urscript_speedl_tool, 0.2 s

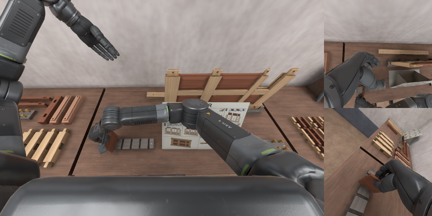R -284 537 177, 0 100 0, -100 0 -2, 4, tips 16 36 124, 21 56 126, 4 55 125, -12 53 121, -27 52 109. L -199 234 445, 67 65 -35, 18 -61 -78, 50, tips 15 -14 125, 21 -79 126, 4 -79 126, -12 -80 122, -27 -82 109. Base. Head 0 55. Camera 673, 0 82 57, 100 0 0

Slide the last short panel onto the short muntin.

speedl(in_tool([-0.003, -0.001, -0.079, 0.00, 0.00, 0.00]), a=5) # right
rq_move(255) # right
set_thumb([0.000, 0.000, 0.000]) # right
set_index([0.000, 0.000, 0.000]) # right
set_middle([0.000, 0.000, 0.000]) # right
set_ring([0.000, 0.000, 0.000]) # right
set_little([0.000, 0.000, 0.000]) # right
speedl(in_tool([0.000, 0.000, 0.000, 0.00, 0.00, 0.00]), a=5) # left
rq_move(122) # left
set_thumb([0.000, 0.000, 0.000]) # left
set_index([0.000, 0.000, 0.000]) # left
set_middle([0.000, 0.000, 0.000]) # left
set_ring([0.000, 0.000, 0.000]) # left
set_little([0.000, 0.000, 0.000]) # left
set_base([0.000, 0.000, 0.00])
set_head([0.00, 0.00])
